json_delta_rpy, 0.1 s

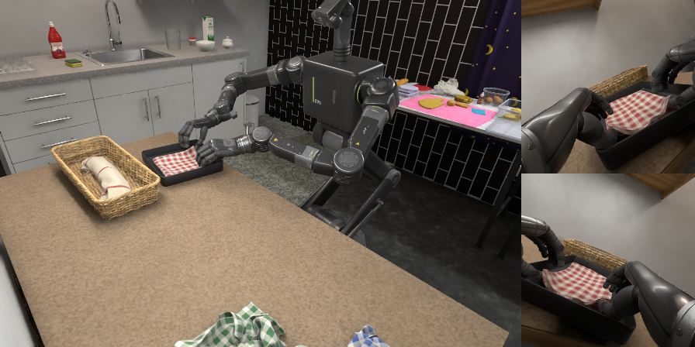R 612 -198 42, 55 32 -77, 82 -3 58, 25, tips 15 27 124, 21 67 126, 4 67 125, -12 68 121, -28 70 109. L 625 -62 41, 48 -43 -77, -81 14 -58, 27, tips 15 -26 124, 21 -67 126, 4 -67 126, -12 -68 122, -28 -70 109. Base. Camera 1109 893 603, -53 -69 -50, -80 59 4

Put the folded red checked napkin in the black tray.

{"right": {"position": {"x": -4.2, "y": 0.0, "z": 6.1}, "grip": 0.27}, "left": {"position": {"x": -4.2, "y": 1.3, "z": 5.5}}}
